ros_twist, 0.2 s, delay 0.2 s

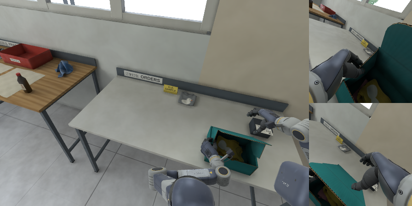R 565 -44 336, 25 23 -94, 90 30 31, 80, tips 15 -1 124, 21 95 125, 4 94 125, -13 95 122, -28 95 107. L 536 101 151, 88 -29 -38, -35 -93 -12, 0, tips 15 -40 125, 21 -56 125, 4 -53 126, -12 -53 121, -28 -50 109. Base. Camera -106 276 923, 72 22 -66, 32 -95 4

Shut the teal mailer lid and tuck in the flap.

right_twist: {linear: {x: -0.042, y: 0.019, z: -0.036}, angular: {x: 0.00, y: 0.00, z: 0.00}}
right_gripper: {position: 0.080}
right_thumb: {thumb_x: 0.000, thumb_y: 0.000, thumb_z: 0.000}
right_index: {index_x: 0.000, index_y: 0.000, index_z: 0.000}
right_middle: {middle_x: 0.000, middle_y: 0.000, middle_z: 0.000}
right_ring: {ring_x: 0.000, ring_y: 0.000, ring_z: 0.000}
right_little: {little_x: 0.000, little_y: 0.000, little_z: 0.000}
left_twist: {linear: {x: 0.000, y: 0.000, z: 0.000}, angular: {x: 0.00, y: 0.00, z: 0.00}}
left_gripper: {position: 0.000}
left_thumb: {thumb_x: 0.000, thumb_y: 0.000, thumb_z: 0.000}
left_index: {index_x: 0.000, index_y: 0.000, index_z: 0.000}
left_middle: {middle_x: 0.000, middle_y: 0.000, middle_z: 0.000}
left_ring: {ring_x: 0.000, ring_y: 0.000, ring_z: 0.000}
left_little: {little_x: 0.000, little_y: 0.000, little_z: 0.000}
cmd_vel: {linear: {x: 0.000, y: 0.000}, angular: {z: 0.00}}
